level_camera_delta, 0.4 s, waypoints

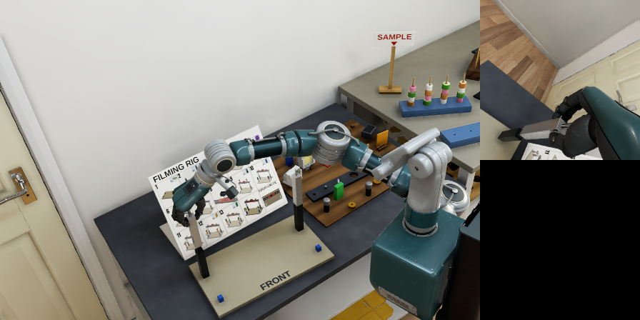R -254 1051 1022, -12 98 17, -88 -2 -48, 16, tips 15 30 124, 23 62 125, 6 61 125, -10 43 56, -22 42 50. Base. Camera 2085, -7 64 77, 99 11 0

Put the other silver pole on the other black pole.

R500505501500493501485t502525491i499489496m500486493r500499500l501500500
